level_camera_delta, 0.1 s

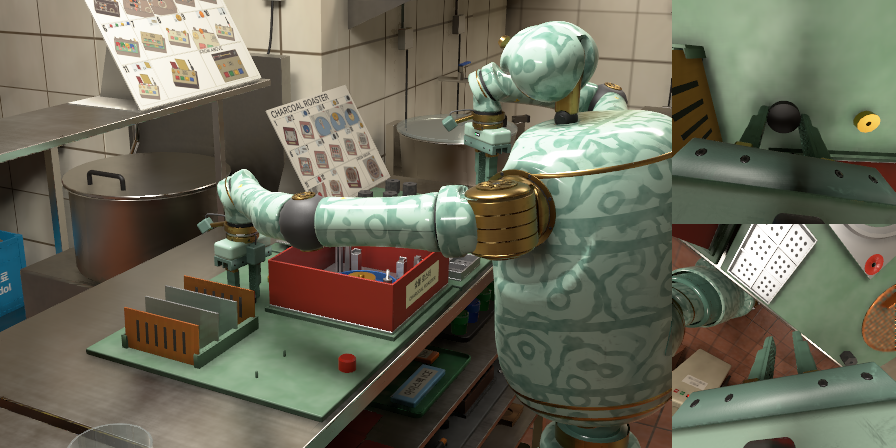R 315 530 1830, 1 100 0, -41 0 91, 25. L -184 691 1602, 0 100 -1, 63 1 78, 43. Base. Camera 1567, 0 32 95, 100 1 0

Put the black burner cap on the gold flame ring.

R500500500 L500499500500500500494 B500500500
